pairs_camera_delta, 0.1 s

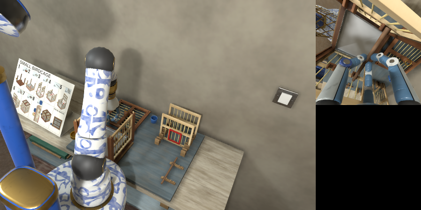R -243 72 1344, -10 77 63, 47 -53 71, 12, tips 0 -12 149, 13 8 147, -12 8 147. Base. Camera 1107, 9 -76 -64

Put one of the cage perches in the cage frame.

position x=-1 y=+2 z=+1 rotation rx=+0.7 ry=-0.1 rz=+0.2 grip=-12 thumb thumb_x=+0 thumb_y=+13 thumb_z=-6 index index_x=-4 index_y=-10 index_z=-4 middle middle_x=+4 middle_y=-9 middle_z=-4
